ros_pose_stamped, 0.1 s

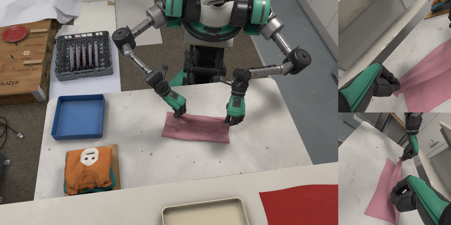R 578 -139 89, 7 -2 -100, 19 98 0, 0, tips 14 47 120, 21 58 125, 4 57 124, -12 54 122, -28 55 110. L 607 99 88, 10 0 -99, -99 6 -10, 0, tips 13 -44 124, 22 -49 125, 1 -50 126, -13 -47 122, -28 -49 109. Base. Camera 1223 -118 1093, -53 -4 -85, -11 99 2
right_pose: {position: {x: 0.5778, y: -0.1395, z: 0.0893}, orientation: {x: 0.097, y: 0.995, z: -0.004, w: 0.036}}
right_gripper: {position: 0.0000}
right_thumb: {thumb_x: 0.0140, thumb_y: 0.0475, thumb_z: 0.1204}
right_index: {index_x: 0.0215, index_y: 0.0578, index_z: 0.1245}
right_middle: {middle_x: 0.0040, middle_y: 0.0572, middle_z: 0.1241}
right_ring: {ring_x: -0.0121, ring_y: 0.0538, ring_z: 0.1216}
right_little: {little_x: -0.0276, little_y: 0.0554, little_z: 0.1096}
left_pose: {position: {x: 0.6071, y: 0.0990, z: 0.0878}, orientation: {x: -0.683, y: 0.729, z: -0.034, w: 0.038}}
left_gripper: {position: 0.0000}
left_thumb: {thumb_x: 0.0127, thumb_y: -0.0436, thumb_z: 0.1244}
left_index: {index_x: 0.0221, index_y: -0.0491, index_z: 0.1253}
left_middle: {middle_x: 0.0014, middle_y: -0.0498, middle_z: 0.1264}
left_ring: {ring_x: -0.0127, ring_y: -0.0472, ring_z: 0.1219}
left_little: {little_x: -0.0276, little_y: -0.0487, little_z: 0.1093}
base: {forward: 0.0000, left: 0.0000, turn_left: 0.000}

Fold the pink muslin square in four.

right_pose: {position: {x: 0.5930, y: -0.1404, z: 0.0991}, orientation: {x: 0.111, y: 0.993, z: -0.005, w: 0.049}}
right_thumb: {thumb_x: 0.0182, thumb_y: 0.0674, thumb_z: 0.1095}
right_index: {index_x: 0.0201, index_y: 0.0427, index_z: 0.1184}
right_middle: {middle_x: 0.0045, middle_y: 0.0505, middle_z: 0.1211}
right_ring: {ring_x: -0.0121, ring_y: 0.0537, ring_z: 0.1216}
left_pose: {position: {x: 0.6227, y: 0.0981, z: 0.0982}, orientation: {x: -0.684, y: 0.728, z: -0.041, w: 0.040}}
left_gripper: {position: 0.0003}
left_thumb: {thumb_x: 0.0188, thumb_y: -0.0763, thumb_z: 0.1077}
left_index: {index_x: 0.0184, index_y: -0.0299, index_z: 0.1161}
left_middle: {middle_x: 0.0046, middle_y: -0.0386, middle_z: 0.1207}
left_ring: {ring_x: -0.0126, ring_y: -0.0477, ring_z: 0.1218}
left_little: {little_x: -0.0270, little_y: -0.0490, little_z: 0.1092}
